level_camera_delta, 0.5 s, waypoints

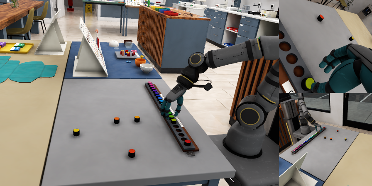R 151 431 813, 0 100 0, -86 0 -51, 30, tips 13 18 104, 20 60 105, 5 61 106. Base. Camera 1280, 3 40 92, 100 -7 0

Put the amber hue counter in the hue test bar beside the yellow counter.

R313493444491524497499t500500500i500500500m500500500 B500500500
